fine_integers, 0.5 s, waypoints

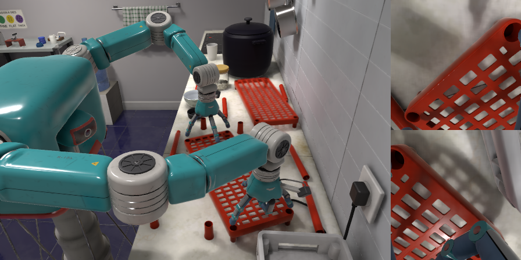R 600 -175 71, -1 0 -100, -95 -31 1, 126, tips 0 -79 120, -17 0 79, 0 78 121, -98 0 106. L 475 223 73, 0 0 -100, 95 31 0, 126, tips 0 78 121, 97 0 107, 0 -78 121, -101 0 104. Base. Camera 472 -683 637, -4 85 -53, 100 1 -6
59955,-17528,7059,25364,-18427,-41,12610,0,-7944,11975,-1720,0,7934,0,7798,12063,-9788,0,10649,47496,22306,7312,-18454,-25385,7,12610,0,7805,12058,9687,0,10729,0,-7839,12053,-10119,0,10354,0,0,0

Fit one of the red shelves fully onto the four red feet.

59867,-17475,5919,25374,-18422,-39,12610,0,-7954,11968,-1720,0,7934,0,7799,12063,-9765,0,10697,47410,22299,6156,-18467,-25381,1,12610,0,7804,12058,9811,0,10605,0,-7839,12053,-10119,0,10355,-1,0,0
